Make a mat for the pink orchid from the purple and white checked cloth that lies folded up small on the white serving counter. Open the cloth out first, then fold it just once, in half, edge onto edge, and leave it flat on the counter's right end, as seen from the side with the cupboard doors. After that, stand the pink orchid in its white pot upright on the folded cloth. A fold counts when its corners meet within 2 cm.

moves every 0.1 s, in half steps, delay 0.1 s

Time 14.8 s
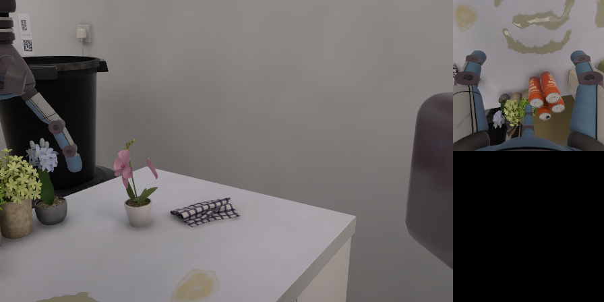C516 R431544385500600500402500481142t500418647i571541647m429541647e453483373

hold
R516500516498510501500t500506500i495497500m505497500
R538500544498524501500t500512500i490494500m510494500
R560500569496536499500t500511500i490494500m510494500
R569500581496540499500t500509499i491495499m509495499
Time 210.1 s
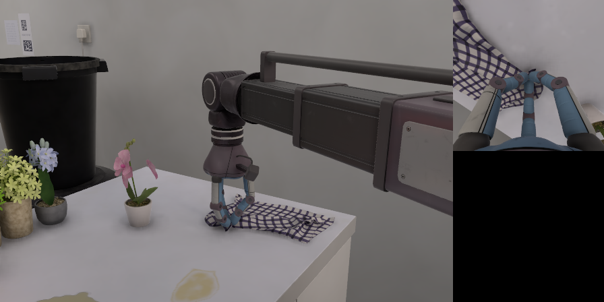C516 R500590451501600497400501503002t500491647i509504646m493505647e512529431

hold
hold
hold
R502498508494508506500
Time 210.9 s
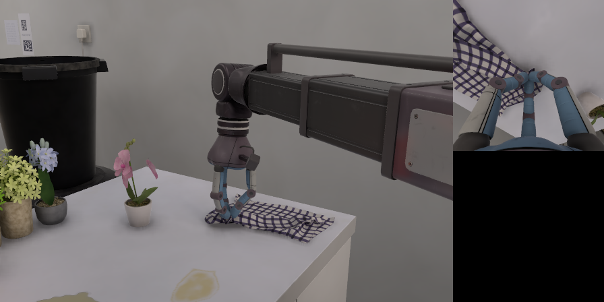C516 R501589453492599488401494515002t500491647i509504646m493505647e517528439

R504486520477524518500
R504484520477524518500
R505482522478524518500
R507484523480526511500
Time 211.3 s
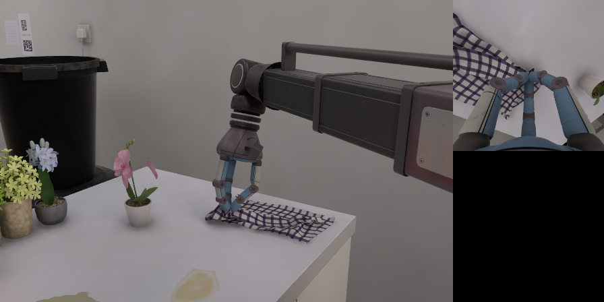C516 R501586457478595476406486531002t500492647i509504646m493505647e524528448

R509488527482528504500
R509492528482530497500
R507492529484532495500
R509492528484532495500
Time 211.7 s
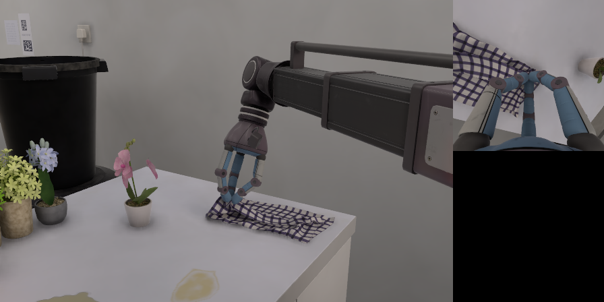C516 R503584461473591470413490549002t500492647i509504646m493505647e528528456

R507492529484532497500
R509490528484532497500
R509492528484532495500
R509496528487532492500
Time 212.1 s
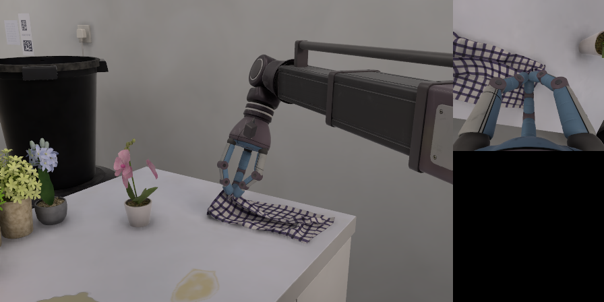C516 R504583466468589467425498566002t500492647i509504646m493505647e531528463

R510504530493532485500
R510510530496534482500
R512510530498534482500
R512510530498534482500
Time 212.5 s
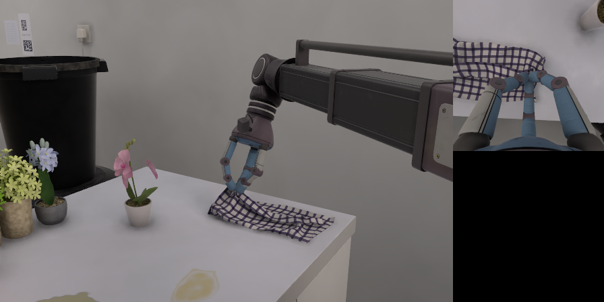C516 R506584472471591470441507580002t500492647i509504646m493505647e532528467

R511510528498532482500
R507506521498522488500
hold
hold
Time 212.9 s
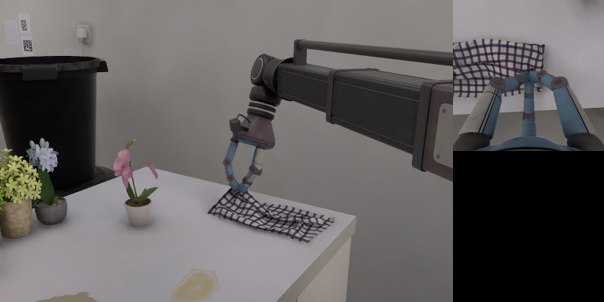C516 R507585476474593473454513588002t500492647i509504646m493505647e531528469

hold
hold
R500506500e498506501
R500518500e498518501
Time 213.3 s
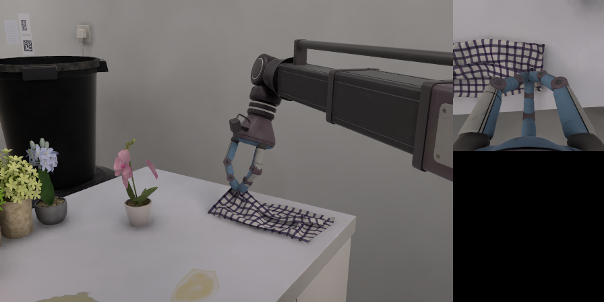C516 R507585476474593473454512588002t500492647i509504646m493505647e531528469

R500528500e498528501
R500528500e498528501
hold
R500506500
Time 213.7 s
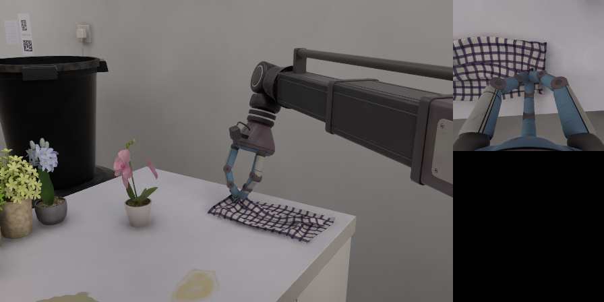C516 R507590476474593473454512588002t500492647i509504646m493505647e531533469

hold
hold
hold
Rt500513493i484492490m515490490
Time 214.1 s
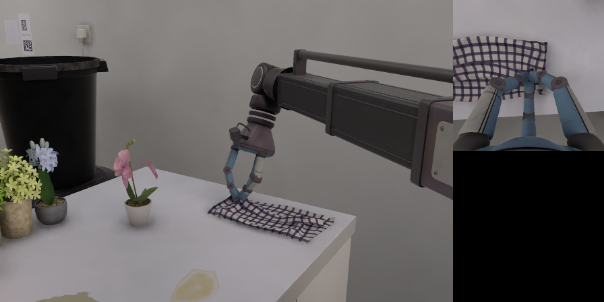C516 R507590476474593473454512588002t500492647i509504646m493505647e531533469

Rt500503497i493498495m505496495
Rt500487499i508506499m490505499
Rt500479500i516511500m482509500
Rt500479500i519512501m480511501
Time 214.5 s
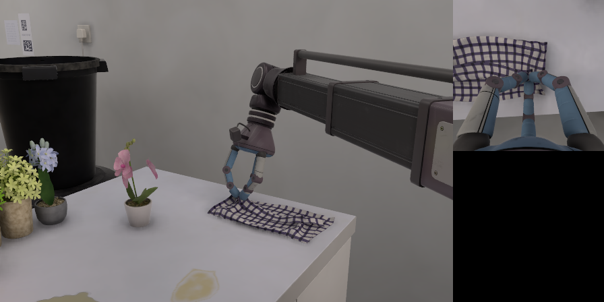C516 R507590476474593473454512588019t500481646i514508645m486508645e531533469

Rt500489500i512507501m487507501
Ri505503501
Rt500500501
hold
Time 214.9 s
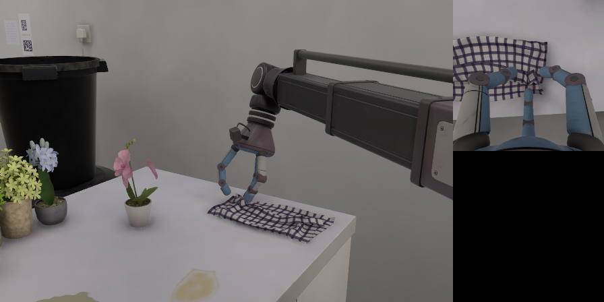C516 R507590476474593473454512588045t500470647i526515647m474515646e531533469

hold
hold
Rm501500500
R500496500
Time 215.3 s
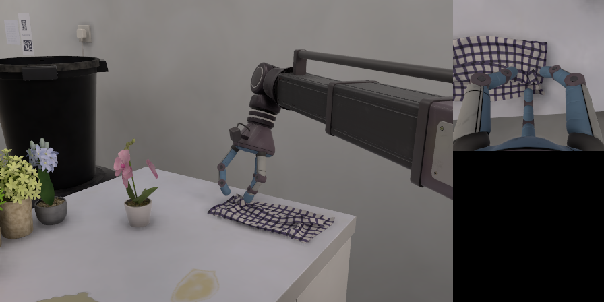C516 R507590476474593473454512588045t500470647i526515647m474515646e531533469

R500482500e498482501
R500462500e498464501
R500444500e501450502
R500432500e504446505
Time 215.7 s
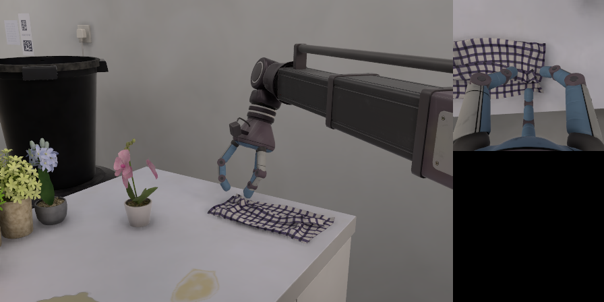C516 R507584476474593473454513588044t500470647i526515647m474515646e531527469

R500434500e504446505
R500436500e501446504
R500438500e501446502
R500444500e497446499
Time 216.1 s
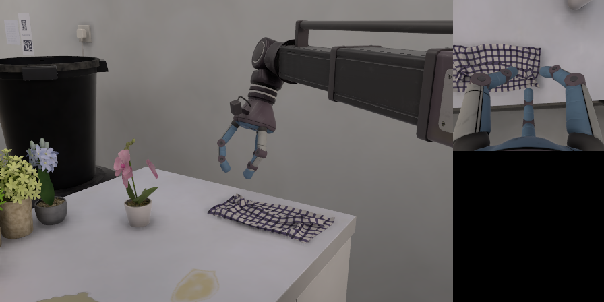C516 R507574476473592472454513588044t500470647i526515647m474515646e532517469

R500456500e494454496
hold
hold
hold
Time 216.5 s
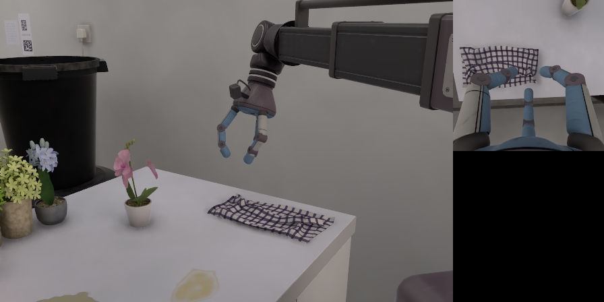C516 R507568476474593473454512588044t500470647i526515647m474515646e531511469

hold
hold
R515508457506500492500t500499500m499500501
R531514414511500482500t500493500i505503500m494503501
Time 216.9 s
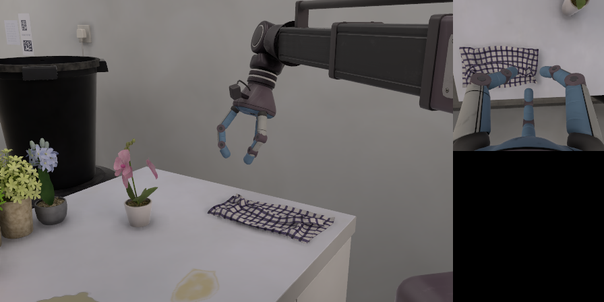C516 R508569475475593474454512588045t500470647i526515647m474515646e531511467

R542518377517498475500t500488500i510506500m490506500
R540514379517498475500t500484500i514508500m486508500
R530510419511500484500t500483500i516509500m484509500
R515504463506500492500t500483500i516509500m484509500
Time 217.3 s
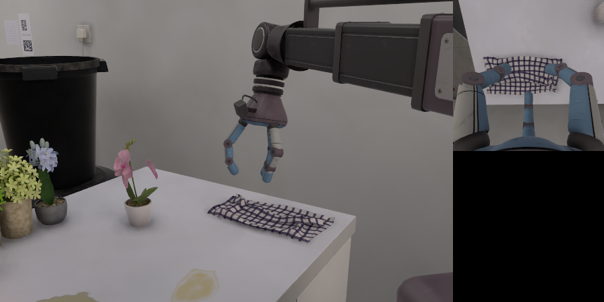C516 R515572454488598483455510589076t500453647i539523647m461523647e531511442

Rt500482500i516510500m484509500
Rt500482499i516509499m484509499
Rt500486499i513508499m487507499
hold
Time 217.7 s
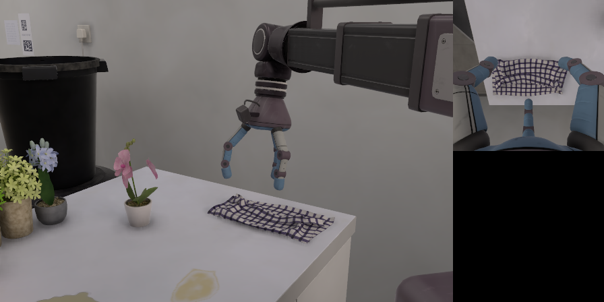C516 R516572454489598484455510589120t500431647i558534647m442534647e531511441

hold
Rm498501500
hold
R500500500t500501500i499499500m501500500
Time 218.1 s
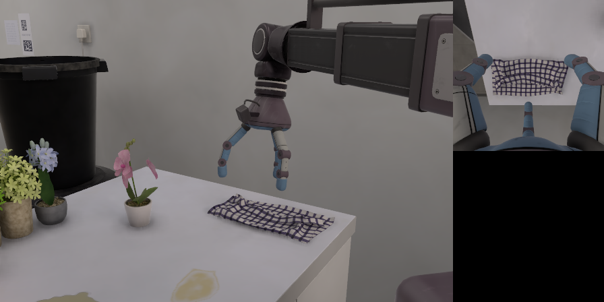C516 R516572454489598483455510589128t500428646i562536646m437536647e531511441

R503502509507500496500t500498500i502501500m498501500
R511506522517502488500
R517508532528502482500m498501500
R521506537531502479500
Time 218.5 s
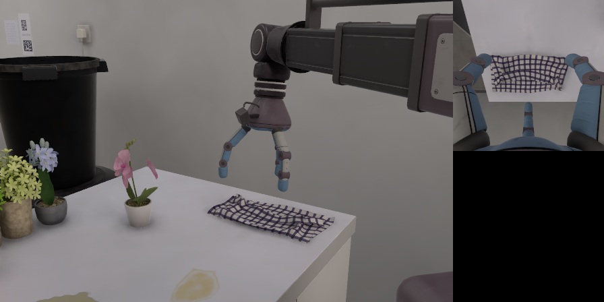C516 R518573458496600495456503590132t500426646i564537646m436537646e530511439

R521500537533502479500
R521496539533502479500
R516494530526500483500
hold
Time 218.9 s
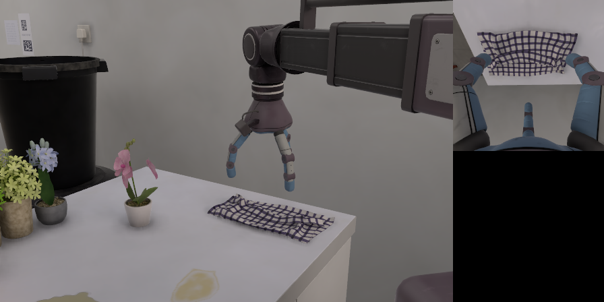C516 R521572464507599511457493590132t500426646i564537646m436537646e527511435

R502498506
hold
hold
hold
